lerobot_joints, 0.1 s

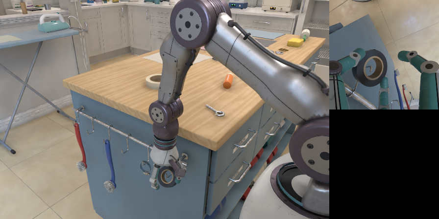R joints 1 52 115 10 -36, 407 -3 788, 5 0 -100, 82 57 4, 61, tips 0 -40 123, 27 16 123, -34 20 124. Torso joints 621. Camera 61 420 1303, 55 -69 -47, -78 -62 -1
{"j1.pos": 0.6, "j2.pos": 51.9, "j3.pos": 115.0, "j4.pos": 10.3, "j5.pos": -35.5, "grip.pos": 51, "thumb_x.pos": 0.0, "thumb_y.pos": -39.9, "thumb_z.pos": 123.5, "index_x.pos": 27.2, "index_y.pos": 15.7, "index_z.pos": 122.7, "middle_x.pos": -34.5, "middle_y.pos": 19.9, "middle_z.pos": 123.6, "t1.pos": 620.5}

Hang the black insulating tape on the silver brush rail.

{"j1.pos": 0.7, "j2.pos": 52.9, "j3.pos": 112.4, "j4.pos": 10.9, "j5.pos": -35.7, "grip.pos": 37, "thumb_x.pos": 0.0, "thumb_y.pos": -30.0, "thumb_z.pos": 121.5, "index_x.pos": 22.3, "index_y.pos": 12.7, "index_z.pos": 120.7, "middle_x.pos": -21.5, "middle_y.pos": 13.9, "middle_z.pos": 120.5, "t1.pos": 620.5}
